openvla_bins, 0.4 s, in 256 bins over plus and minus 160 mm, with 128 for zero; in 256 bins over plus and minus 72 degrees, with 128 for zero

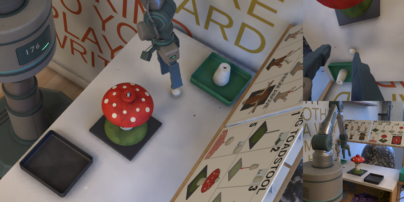R 48 -96 1468, 10 58 81, -44 -70 56, 60. Camera 1317, 8 -54 -84

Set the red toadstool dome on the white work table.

99 116 64 125 170 147 171
